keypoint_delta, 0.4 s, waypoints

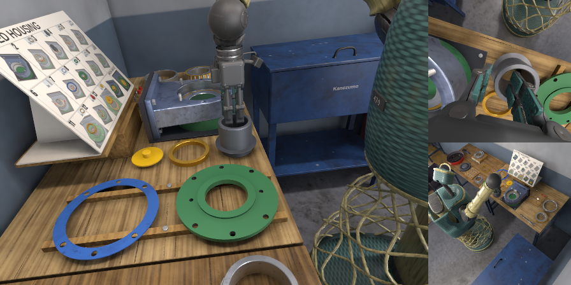R 21 322 620, -1 100 0, 8 0 -100, 40. Base. Camera 1266, -5 55 83, 100 9 0

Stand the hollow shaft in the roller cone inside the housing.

R500521500503501460496500540 B500500500
